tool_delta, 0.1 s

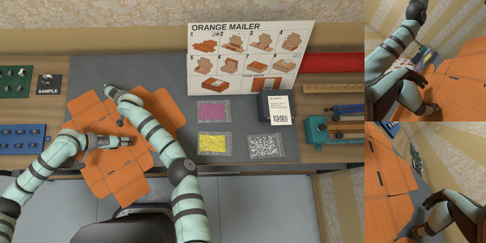R -271 975 398, -6 94 34, -80 -25 55, 48, tips 12 9 105, 18 69 106, 4 69 105. L -227 970 189, 30 95 7, -93 31 -19, 48, tips 13 -9 104, 18 -70 105, 4 -69 105. Base. Camera 1808, 0 96 28, 100 0 0

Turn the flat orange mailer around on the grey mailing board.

R504497505500500500500t500500500i500500500m500500500 L501502505500500500499t500500500i500500500m500500500 B500500500
